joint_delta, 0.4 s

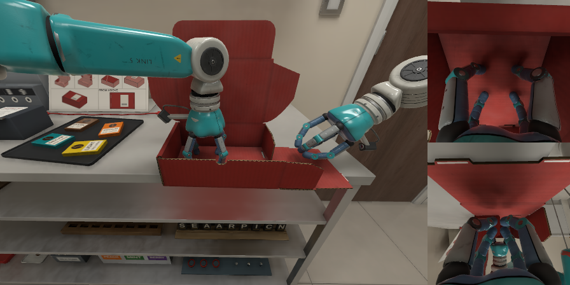R joints 40 53 -45 87 -73 61 68, 482 -209 845, 4 73 -69, -68 52 51, 12, tips 0 -13 123, 12 0 123, 0 13 123, -13 0 123. L joints 73 14 -72 66 -108 83 108, 490 17 815, 0 0 -100, 72 70 0, 60, tips 0 37 123, 37 0 123, 0 -36 123, -38 0 123. Torso joints 441. Base. Head 0 32. Camera 165 0 1056, 85 0 -52, 0 -100 0

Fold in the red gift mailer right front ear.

R358622534693512427512499t500500499i500500500m500501500r500500500 L493492492487494491498504i500500501m500497502r496500501 B500500500
